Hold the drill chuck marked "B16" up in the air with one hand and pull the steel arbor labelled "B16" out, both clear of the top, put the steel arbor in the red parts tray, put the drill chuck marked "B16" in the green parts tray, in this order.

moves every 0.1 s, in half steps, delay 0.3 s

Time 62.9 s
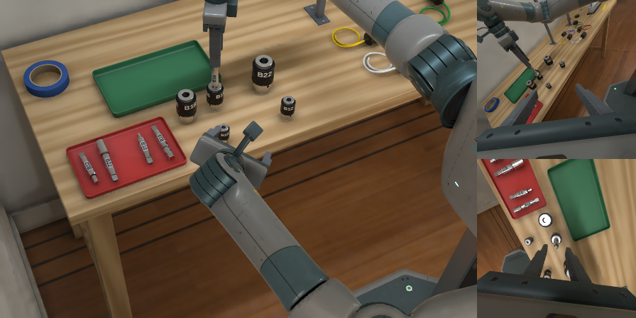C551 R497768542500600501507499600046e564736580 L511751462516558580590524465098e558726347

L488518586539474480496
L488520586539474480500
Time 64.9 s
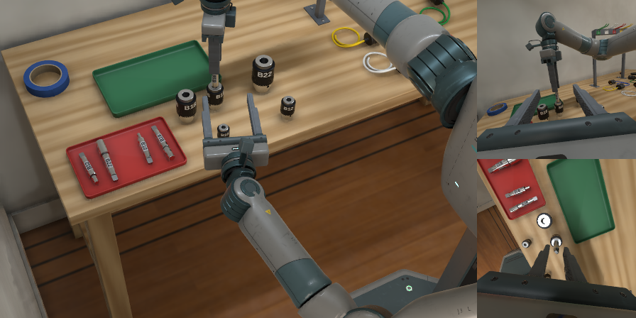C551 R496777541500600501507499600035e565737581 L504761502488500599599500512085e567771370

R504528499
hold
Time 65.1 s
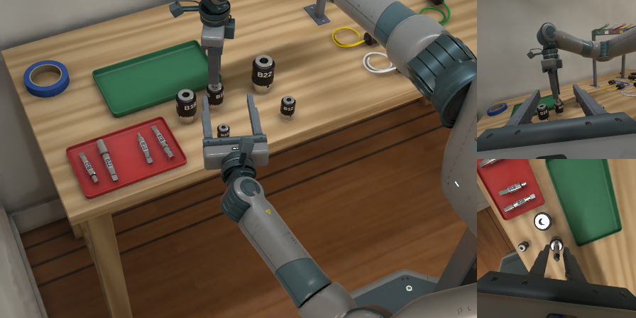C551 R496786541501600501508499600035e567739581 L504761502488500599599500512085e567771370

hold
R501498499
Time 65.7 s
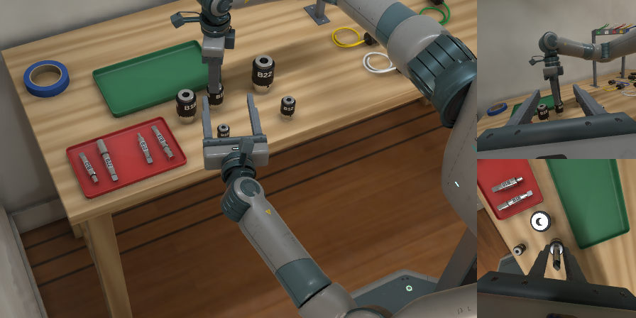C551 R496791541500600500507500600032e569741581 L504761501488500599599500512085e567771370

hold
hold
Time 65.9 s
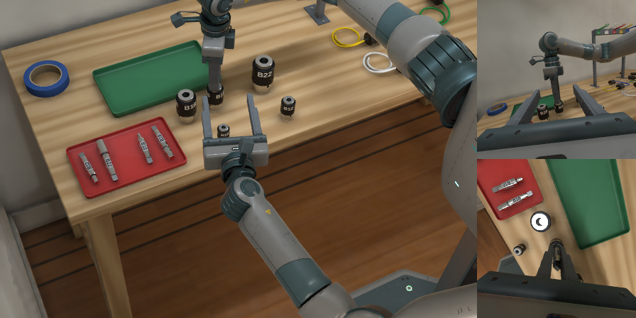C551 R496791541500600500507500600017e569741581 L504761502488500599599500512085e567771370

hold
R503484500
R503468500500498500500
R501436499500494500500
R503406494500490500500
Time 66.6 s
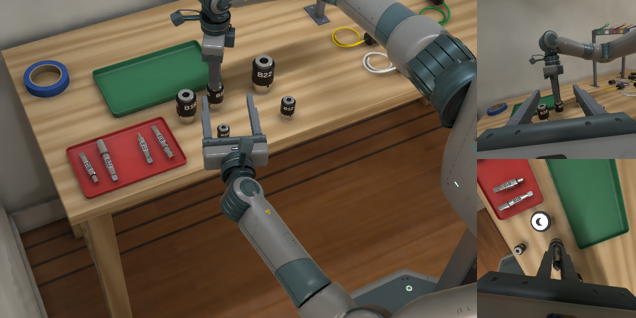C551 R496790542500600500507500600017e569741581 L503761502488500599599500512085e567771370

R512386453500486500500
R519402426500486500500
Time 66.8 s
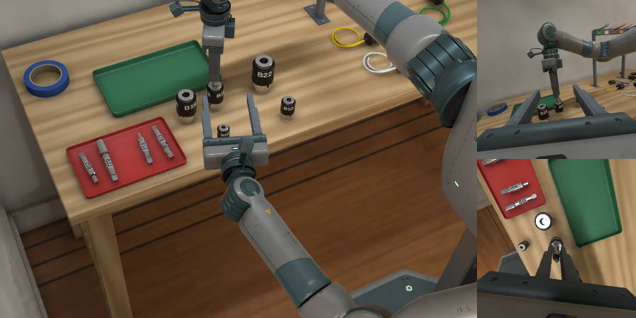C551 R496781541500600500504500600019e567739581 L504761502488500599599500512085e567771370

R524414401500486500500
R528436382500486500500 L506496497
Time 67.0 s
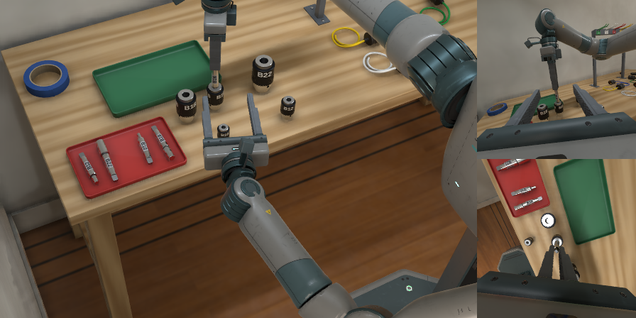C551 R496771539500600500500500600013e564736581 L504761501488500599599500512085e567771370

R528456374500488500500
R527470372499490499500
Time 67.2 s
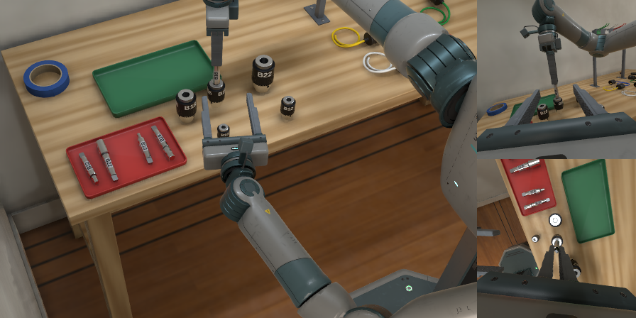C551 R497764533500600500496500600013e561732580 L503761502488500599599500512085e567771370

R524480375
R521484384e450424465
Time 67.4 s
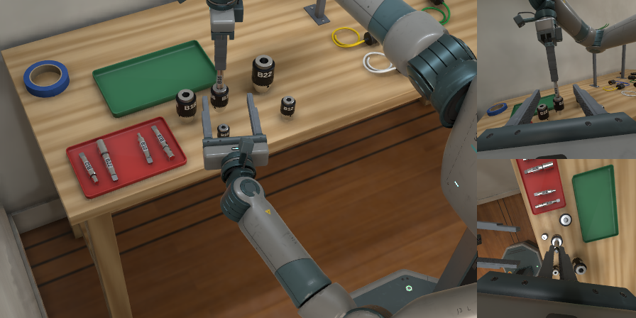C551 R500759523499600500492499600012e557725578 L504761502488500599599500512085e567771370

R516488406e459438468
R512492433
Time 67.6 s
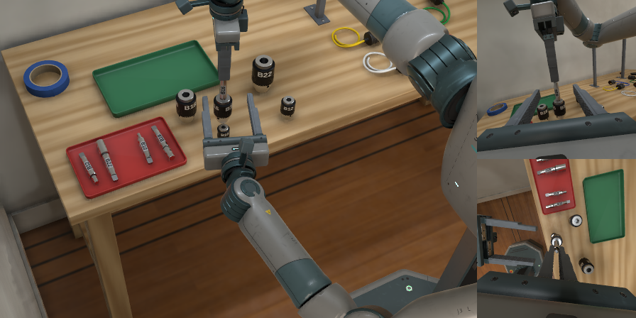C551 R501757515500600501490499599012e553718576 L504761501488500599599500512085e567771370

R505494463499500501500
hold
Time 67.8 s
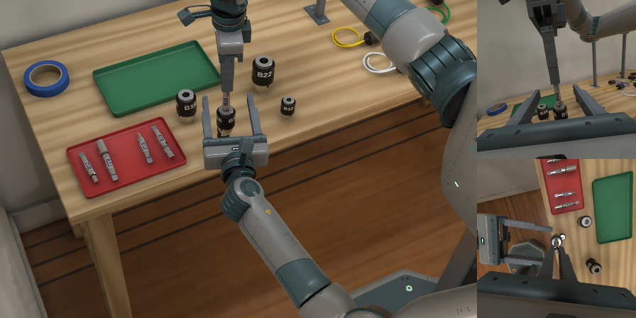C551 R503756503500600500488500599012e549710573 L504761502488500599599500512085e567771370

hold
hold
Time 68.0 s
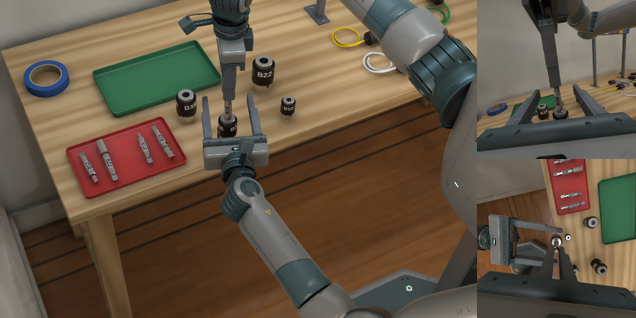C551 R504756498500600500488500599012e546706571 L504761501488500599599500512085e567771370

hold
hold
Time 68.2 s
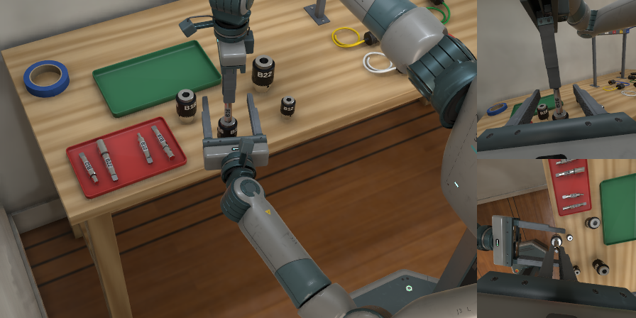C551 R504756497500600500488500599012e545705570 L504761502488500599599500512085e567771370

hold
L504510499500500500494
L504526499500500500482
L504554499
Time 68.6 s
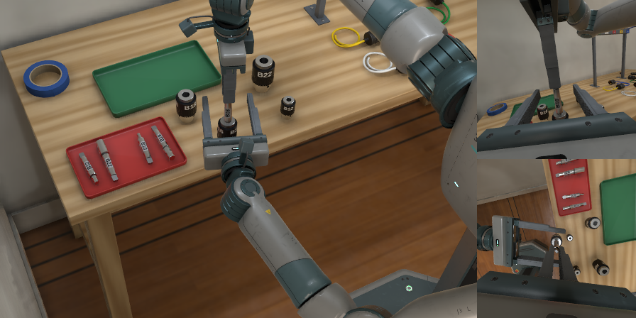C551 R504756497500600500488500599012e545705570 L504761502488500599599500512085e567771370

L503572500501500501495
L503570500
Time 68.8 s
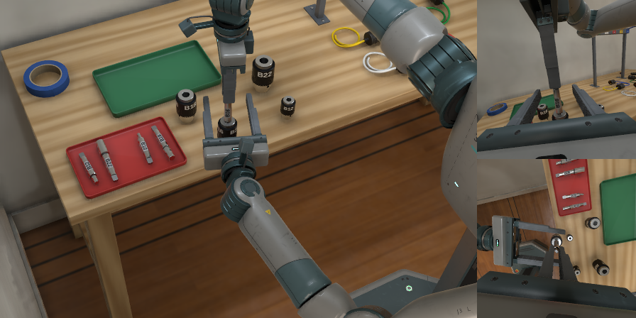C551 R504756497500600500488500599012e545705570 L504761502488500599599500512081e567771370

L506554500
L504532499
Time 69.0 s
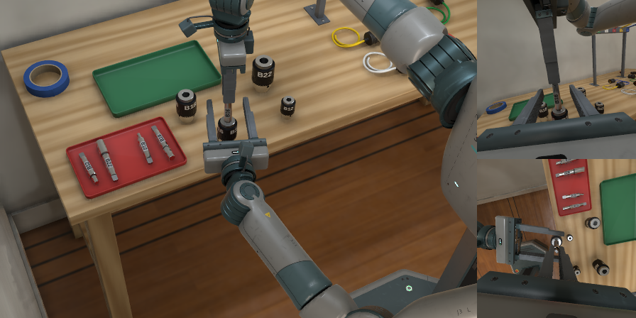C551 R504756497500600500488500599012e545705570 L504765502488500599599500512067e569773371

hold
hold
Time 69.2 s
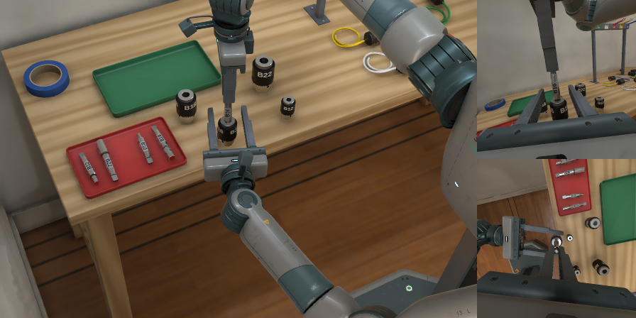C551 R504756497500600500488500599012e545705570 L504770502488500599599500512062e571778374

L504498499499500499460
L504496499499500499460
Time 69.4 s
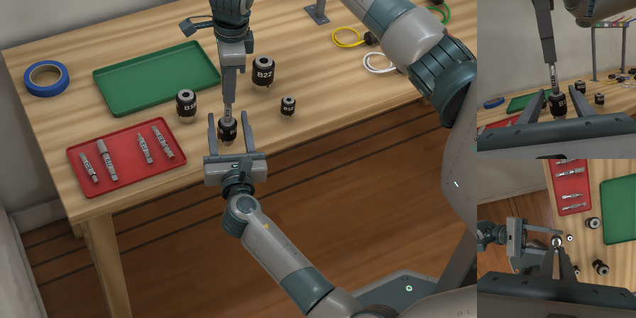C551 R504756497500600500488500599012e545705570 L504775502488500599599500512062e573780375

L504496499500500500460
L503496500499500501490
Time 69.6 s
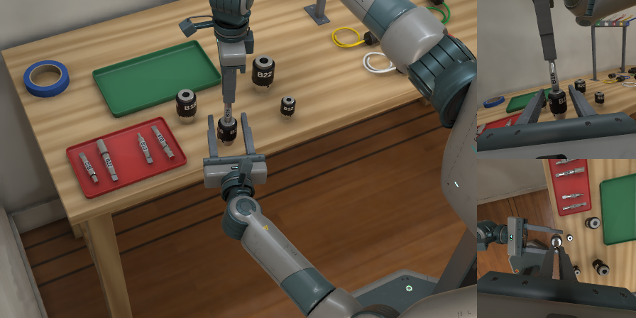C551 R504756497500600500488500599012e545705570 L504776502488500599599500512062e573781375

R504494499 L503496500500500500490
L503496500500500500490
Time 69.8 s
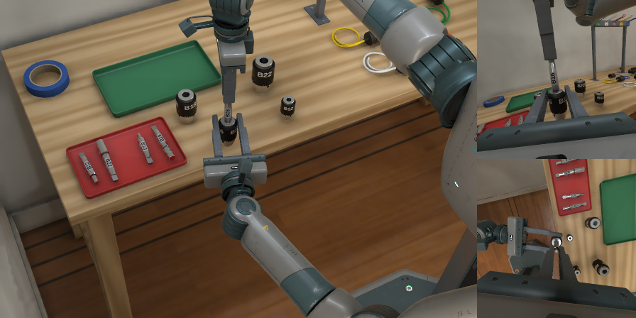C551 R504756497500600500488500599012e545705570 L504776502488500599599499512043e573780375

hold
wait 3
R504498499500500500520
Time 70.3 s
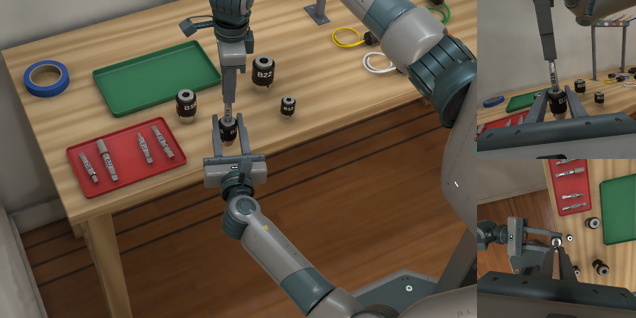C551 R504756497500600500488500599012e545705570 L504776502488500599599500512043e573780375

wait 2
R504498499 L504492499
L504486499
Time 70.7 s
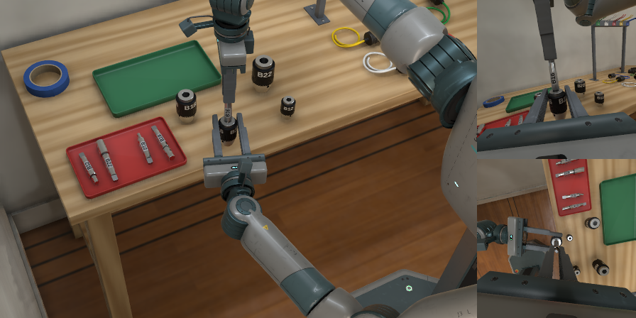C551 R504756497500600500488500599021e545705570 L504776502488500599599500512043e573780375

L504472499
L504448499
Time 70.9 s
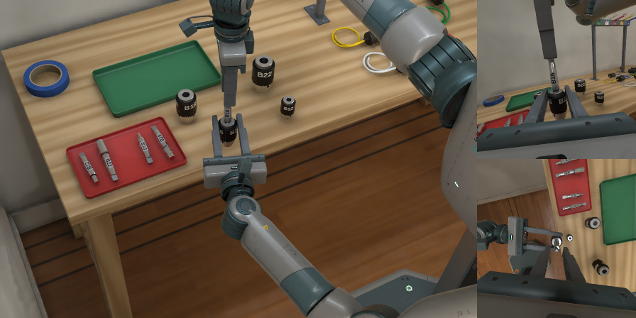C551 R504756497500600500488500599032e545705570 L504776502488501599599499512043e573780375

L504420499
L504408499501500501500e467444479
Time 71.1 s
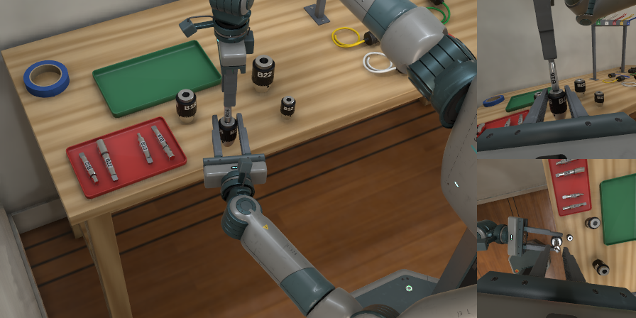C551 R504756497500600500488500599032e545705570 L504776502488501599599499512043e573780375

L504416499
L504442499
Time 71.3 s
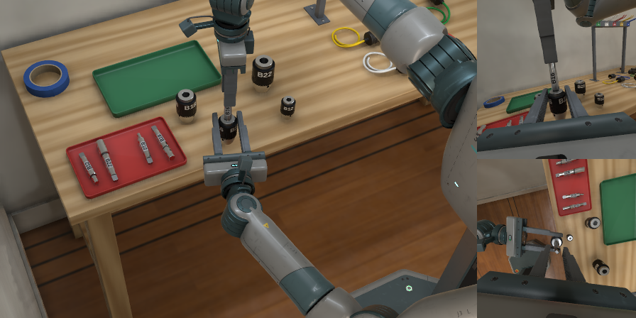C551 R504756497500600500488500599032e545705570 L504773502488500599599499512043e572778374

L504468499
hold
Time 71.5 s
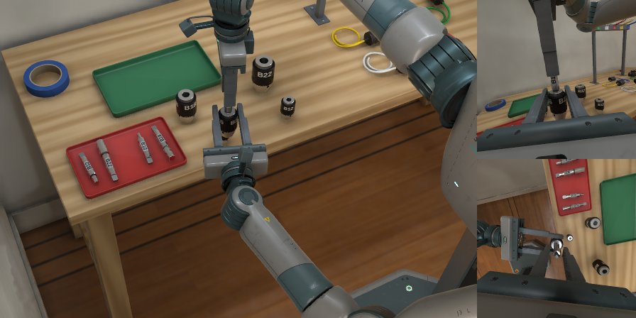C551 R504756497500600500488500599032e545705570 L504768502488501599599499512043e569774371

hold
hold
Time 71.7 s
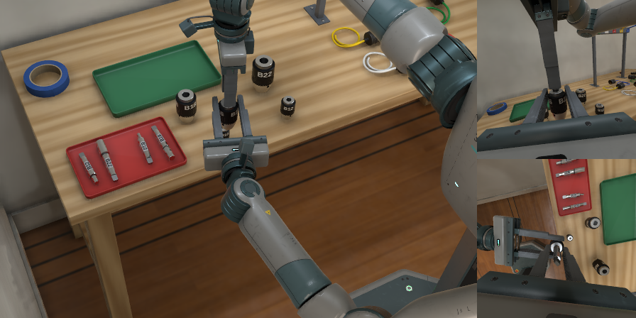C551 R504756497500600500488500599032e545705570 L504762502488501599599500512043e567770370

R504496499500500500468
hold
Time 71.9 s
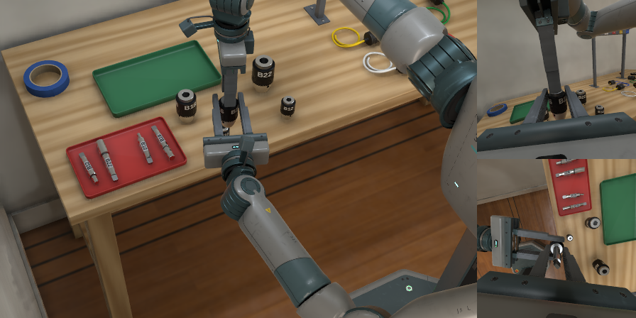C551 R504756497500600500488500599032e545705570 L504760502488500599599500512043e566769369

hold
hold
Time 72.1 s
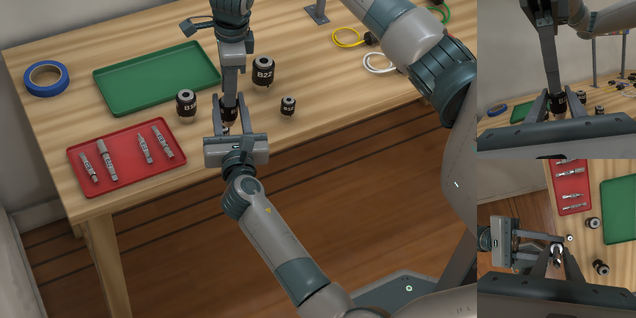C551 R504756497500600500488500599032e545705570 L504759502488500599599500512043e566769369

hold
hold
